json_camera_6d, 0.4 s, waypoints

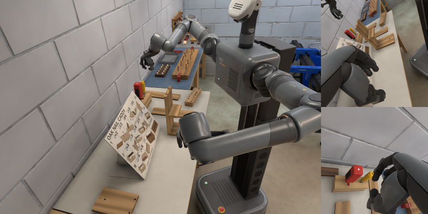R -75 -230 1312, 9 82 57, -64 -39 66, 7, tips 17 30 108, 25 63 109, 6 44 75, -13 40 66. L 108 152 755, 8 82 57, 12 56 -82, 42, tips 17 -18 123, 26 -76 124, 6 -76 124, -15 -76 121. Base. Camera 892, -8 -82 -57
{"right": {"position": [-0.075, -0.230, 1.312], "rotation": [-0.763, 0.425, -0.487, -0.640, -0.390, 0.662], "gripper": 0.007, "thumb": [0.017, 0.030, 0.108], "index": [0.025, 0.063, 0.109], "middle": [0.006, 0.044, 0.075], "ring": [-0.013, 0.040, 0.066]}, "left": {"position": [0.108, 0.152, 0.755], "rotation": [0.990, -0.132, 0.055, 0.120, 0.557, -0.822], "gripper": 0.042, "thumb": [0.017, -0.018, 0.123], "index": [0.026, -0.076, 0.124], "middle": [0.006, -0.076, 0.124], "ring": [-0.015, -0.076, 0.121]}, "base": [0.000, 0.000, 0.000]}

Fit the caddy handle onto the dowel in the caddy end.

{"right": {"position": [-0.076, -0.230, 1.312], "rotation": [-0.763, 0.425, -0.487, -0.640, -0.390, 0.662], "gripper": 0.037, "thumb": [0.016, 0.006, 0.122], "index": [0.027, 0.090, 0.124], "middle": [0.006, 0.060, 0.108], "ring": [-0.013, 0.044, 0.094]}, "left": {"position": [0.108, 0.152, 0.755], "rotation": [0.990, -0.133, 0.055, 0.120, 0.557, -0.822], "gripper": 0.042, "thumb": [0.017, -0.018, 0.123], "index": [0.026, -0.076, 0.124], "middle": [0.006, -0.076, 0.124], "ring": [-0.015, -0.076, 0.121]}, "base": [0.000, 0.000, 0.000]}
